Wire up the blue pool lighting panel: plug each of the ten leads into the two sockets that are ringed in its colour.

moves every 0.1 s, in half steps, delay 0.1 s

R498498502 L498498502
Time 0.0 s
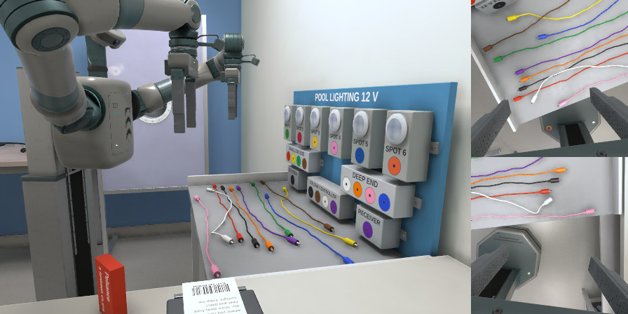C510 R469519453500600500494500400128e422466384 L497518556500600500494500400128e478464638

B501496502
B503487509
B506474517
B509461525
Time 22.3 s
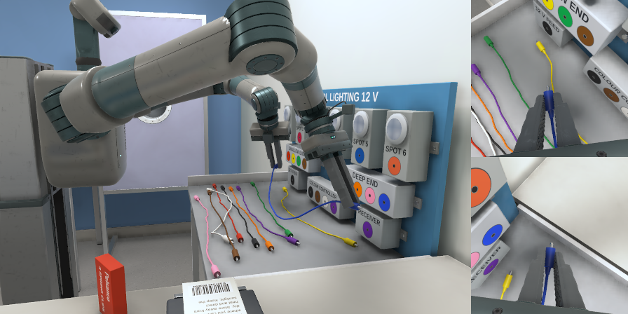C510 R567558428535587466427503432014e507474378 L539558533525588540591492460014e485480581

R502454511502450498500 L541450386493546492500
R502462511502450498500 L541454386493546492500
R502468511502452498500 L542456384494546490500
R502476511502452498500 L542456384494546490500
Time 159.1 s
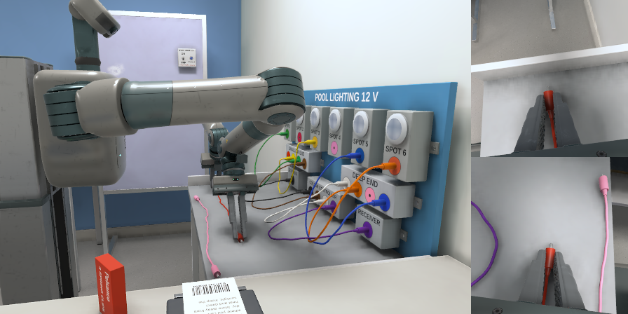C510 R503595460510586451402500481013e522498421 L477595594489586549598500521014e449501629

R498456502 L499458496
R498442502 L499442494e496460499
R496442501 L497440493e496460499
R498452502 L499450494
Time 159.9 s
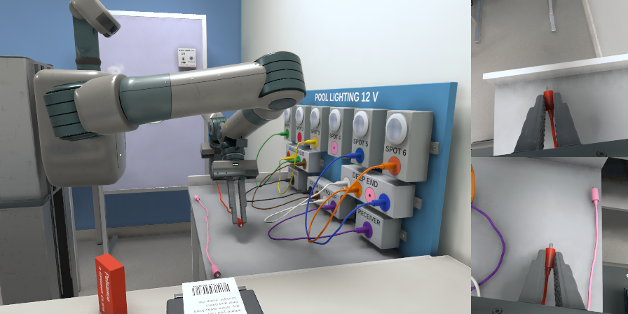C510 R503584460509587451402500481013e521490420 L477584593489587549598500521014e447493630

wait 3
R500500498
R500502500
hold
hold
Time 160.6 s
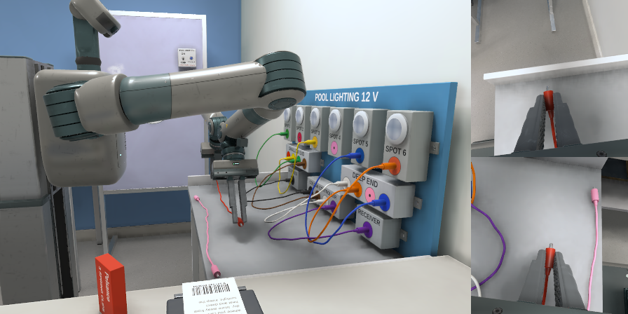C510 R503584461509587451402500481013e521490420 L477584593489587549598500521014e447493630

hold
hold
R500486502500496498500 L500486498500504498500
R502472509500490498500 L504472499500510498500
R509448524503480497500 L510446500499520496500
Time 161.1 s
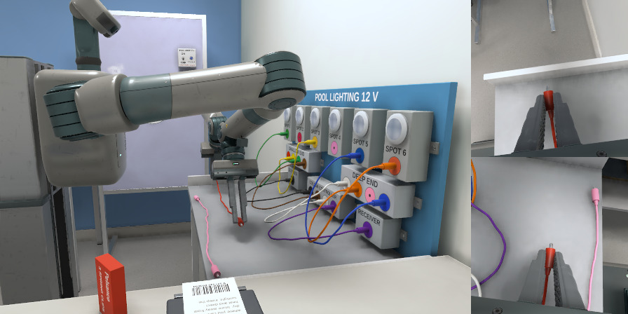C510 R503582461511587451402500479013e521489421 L477583593491587549598500519014e447493630

R516430540505470497500e490446518 L516428501497530495500
R524416560507462495500e485434530 L526414502495538495500
R530412578507456495500 L532410503495544493500
R537416592507454495500 L540414505495548493500
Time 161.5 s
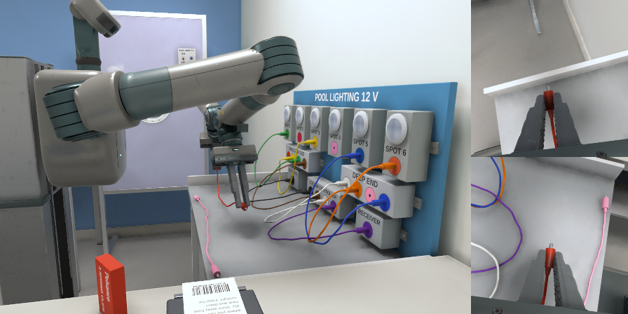C510 R507571470521588457408503461013e519480425 L481571594502588548600497501014e440486633

R541422601507452495500 L544422505495548493500
R544430606507452495500 L548432504497548493500
R546436610508450493500 L550438505498548491500
R545440612508450493500 L550444505496548491500e444488521
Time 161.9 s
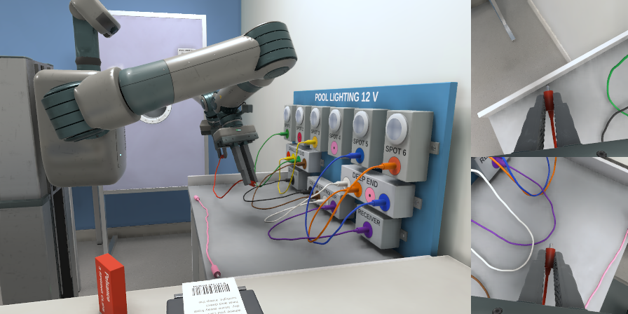C510 R514559487533589467421506439013e517473432 L488560595518589543596493474014e432482636

R545442614510450494500 L550450505496548491500e444494521
R545442614510452494500 L550454505496550491500e442500522
R547442615510452494500 L550456505496550491500e447506519
R549442615510452494500 L550456505495550493500
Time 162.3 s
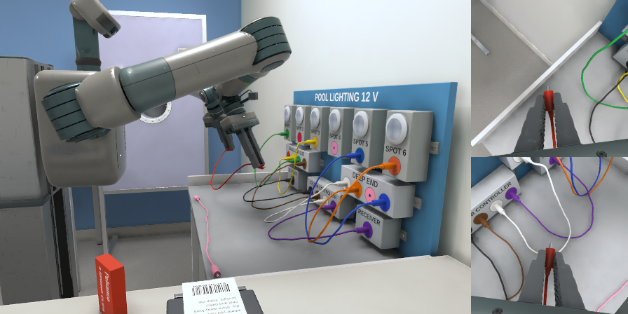C510 R521550505542589481440511421013e515469439 L497552596532589534586488450014e423481639

R547444615510450494500 L550456505496548491500
R546446617508450493500 L550456505496548491500
R546450617508450493500e491494533 L550458505496548491500
R548454619510450494500e492500535 L552458505495548493500
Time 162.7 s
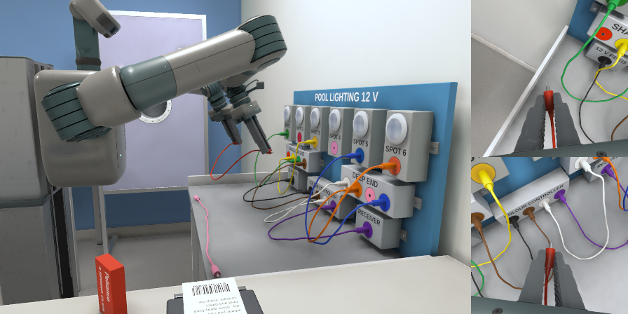C510 R529542524547588497464516408013e513468444 L505546597543588521569483430014e415483642

R550460619510452494500 L552456505493550492500
R550468619510452494500 L554454504494550490500
R549474621510450494500 L554454504494550490500
R549476621510450494500 L554456506496548491500
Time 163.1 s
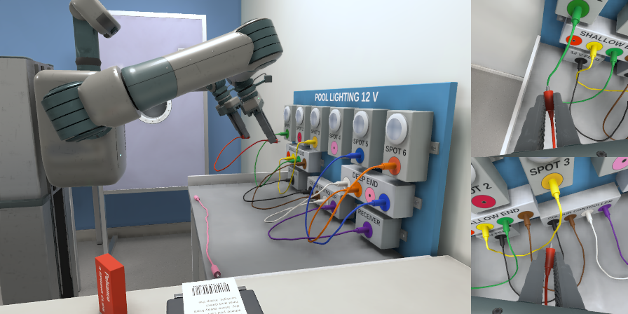C510 R536537544548587513490521403013e512469450 L513539598550586505547478414014e410485643

R548478617510452494500 L554460504496546491500
R543484602510460494500 L557480502498540491500e513498497
R535490583507468495500 L560506497497532493500e528500494
R525496557505478495500 L565540492499522496500
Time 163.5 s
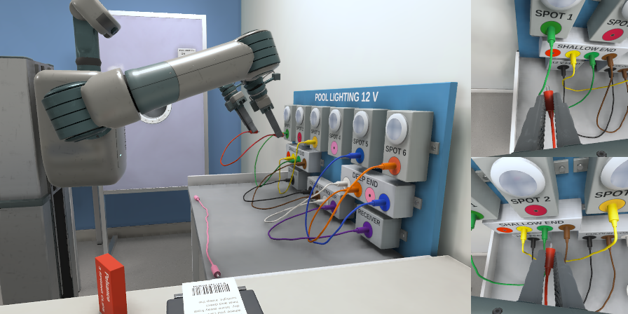C510 R544534561545585528513524404013e512474457 L523536599553584491525475406014e411485643

R516502532 L567570486
R511506517502494498500 L569592484
R507510508 L567602482
R507512506 L563598483
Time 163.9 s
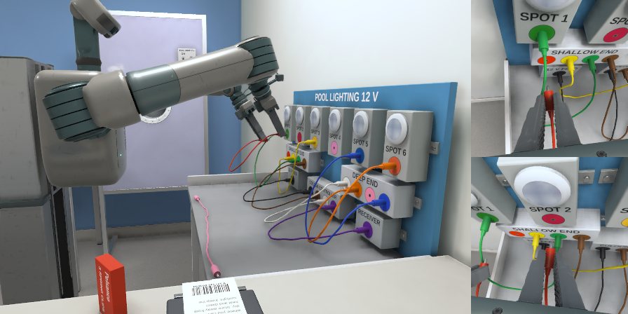C510 R546535566545584531519525405013e511476459 L534549597553584488520474405014e421488641

R507516504 L554586485500500498500
R507516504 L539564488
R505514503 L525542489e533512489
R504508501 L512522492
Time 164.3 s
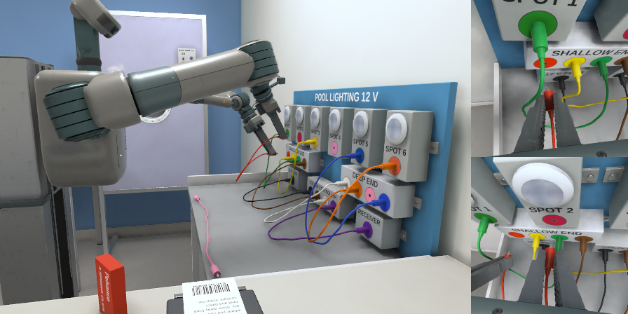C510 R548538567545584532519525405013e512478460 L542561596553584488519474405014e429492639

hold
L501500496
R498498498
hold
hold
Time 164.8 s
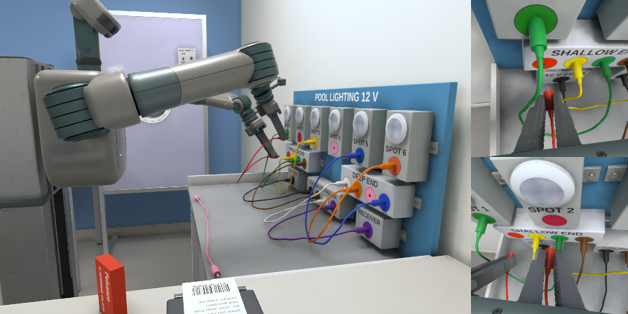C510 R548538567545584532519525405013e512478461 L542562595554584488519474405014e430492639

hold
hold
R497496495
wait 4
R510496500 L510498500
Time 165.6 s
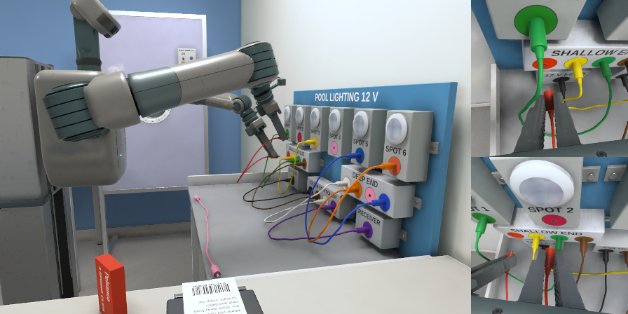C510 R548538567545584532519526405013e512478460 L542562595554584488519474405014e430492639

R524496503 L524498503
R540498507 L541498507
R552498507 L552498507
R550498507502500498500 L550496507500500498500
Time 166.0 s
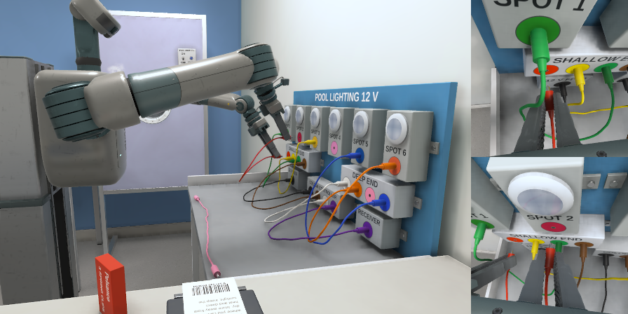C510 R553538568544584531519525405013e511480462 L548562597553584488519474405014e434492637

R542498505503500497500 L542498505501500496500
R532498505501500494500 L534498505501498494500
R530498504502502492500 L530498504502498492500
R534498505503504488500 L536498506503496488500
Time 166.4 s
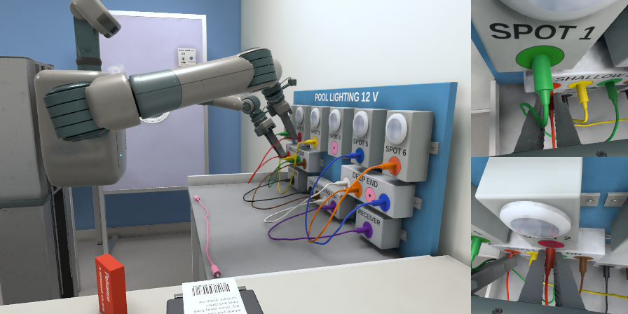C510 R559538569546583532519526405013e511482464 L553562598555583488519474405014e438493635

R540500507503504486500 L540500507503496486500e521506490
R538498506 L538498506e519500490
R534498505503500495500 L536498506501498494500
R534498505502498498500 L535498508500500500500
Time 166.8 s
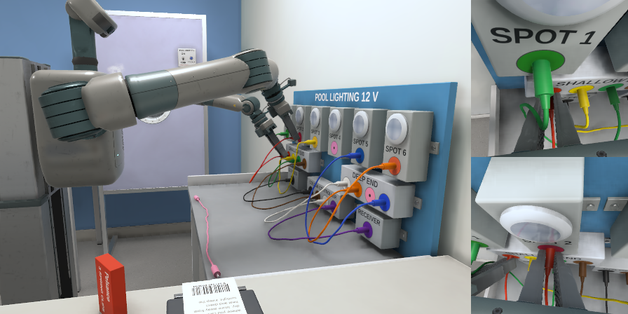C510 R560538570548582531519525405013e510483466 L555562598557581489519474405014e439493634

R532498505503498503500 L533498507500500502500
hold
R532498505
hold
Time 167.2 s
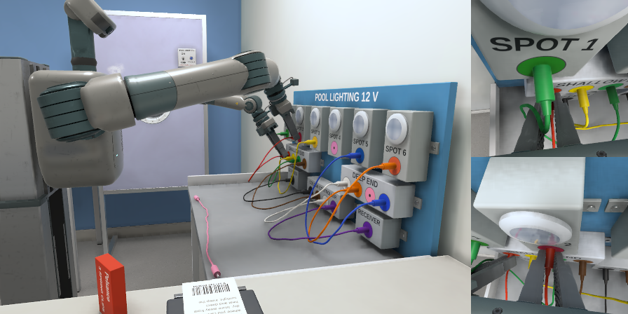C510 R560538570544584531519525405013e510484467 L555562598553584488519474405014e441493633

hold
R534498505504502493500
R532498505
R526498504 L528498504501498494500
R516498501503502495500 L518498502
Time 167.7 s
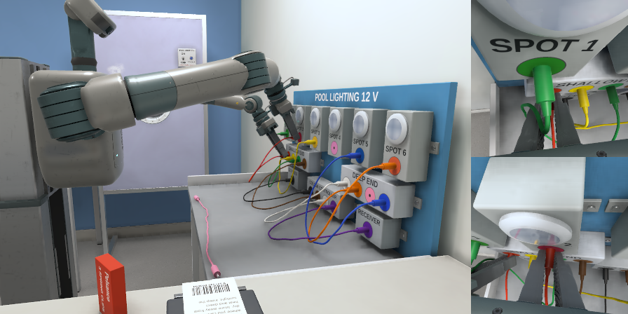C510 R560538570544584531519525405013e510484467 L555562598553584488519474405014e441493633

R508498500 L510498500
R500498498503500497512 L502498498501500496512
R501498496 L500498498
R499498496502500498500
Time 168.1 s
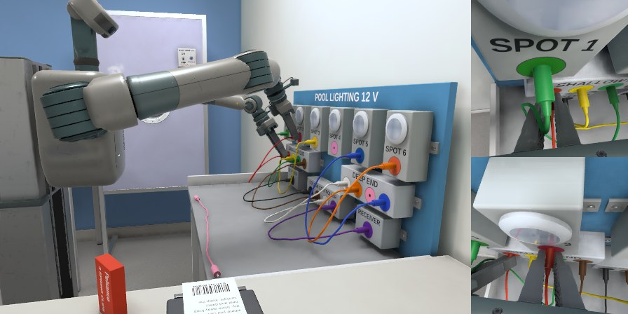C510 R561538570545584531519525405026e511483465 L556562598554583488519474405026e440492634

hold
hold
R493492496 L490490498
R489486494 L484478500
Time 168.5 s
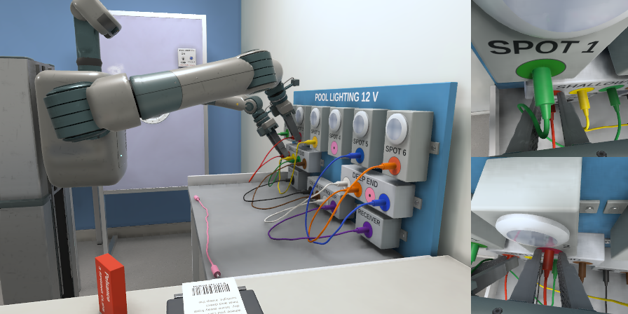C510 R561539570545583532519526405025e511482464 L555563598554583488519474405026e439492635

R484478490 L469456501
R480476487 L454434504
R478474487 L437412507
R474476486 L424396510
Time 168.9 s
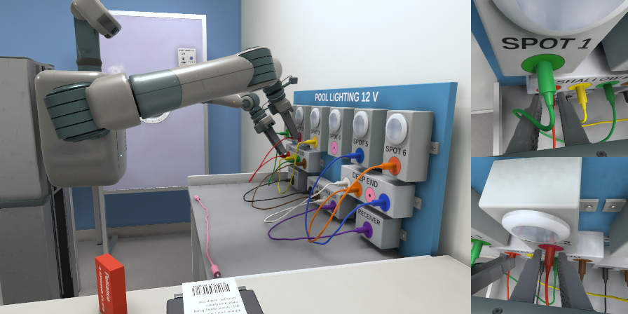C510 R559536569545583532519526405025e511480463 L550556599555583488519474405026e432490637

R475476484 L416390510e430466522
R473480482500502500500 L414390508502498502500e428464519
R472484469498506502500 L416408502502494502500
R466490450498512502500 L420432493501486504500
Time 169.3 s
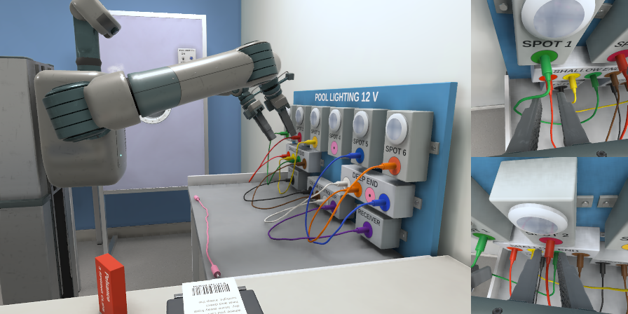C510 R555533566546583532519526405025e511477460 L538539601555583489520474405026e420484641

R458498421495518503500 L425468479501478504500
R451504397493526505500 L429496468503470507500
R445510375492530507500 L431520458503462507500
R441516366490534506500 L435532453503458507500
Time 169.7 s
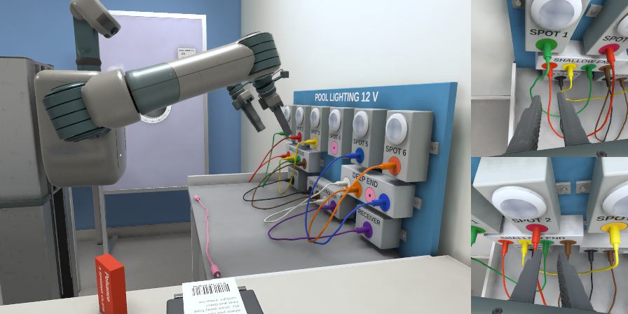C510 R549532555547584525509524403025e513472451 L526534598554584496532475408026e415483642

R438520362490536506500 L437540451503456507500
R438524362490536508500 L437542451503456507500e536478483
R438530362488536508500 L436546453503456507500
R440536360488536508500e502484443 L436546453505456507500
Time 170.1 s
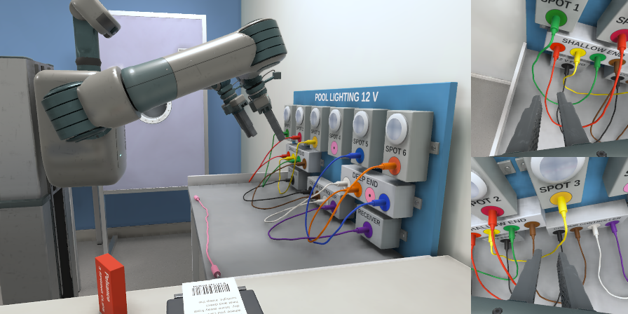C510 R539536534548587512490519402025e514468439 L516541590550586510554478418026e420480640

R440540360488538508500 L436548453505456507500
R440544362490538508500 L436548453505456507500
R440546364490538506500 L437548451503456507500
R440548364489538506500 L437546451503456507500
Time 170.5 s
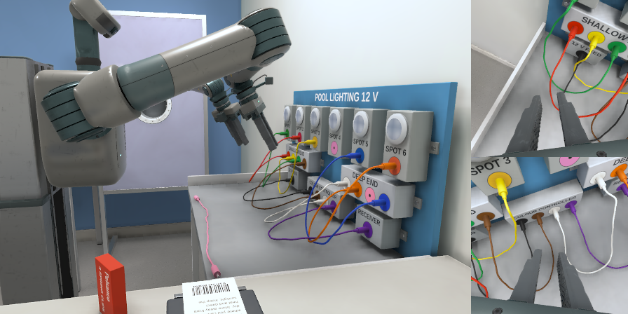C510 R530542512546589498470514406025e514467430 L506549583543587523572482433026e430477635

R440546364489536506500 L436548453503456507500
R440548364488536508500 L438546454503456507500e589492448
R440548364490536508500 L438548454502456509500e593498440
R440548364490538508500 L438546454502456509500e592500436
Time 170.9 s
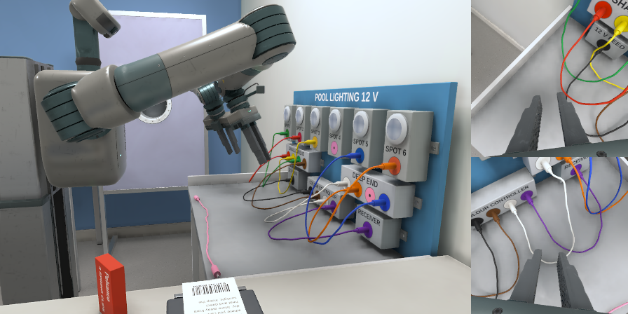C510 R521550491542590485452508413025e515468421 L496557576533588533587486452026e444476628

R439548366490538508500 L436548453504456509500
R441546366488538508500e503520441 L436548453505456507500
R439548366488536508500e501522439 L436548453505456507500
R441546366489536506500 L438546454503456507500
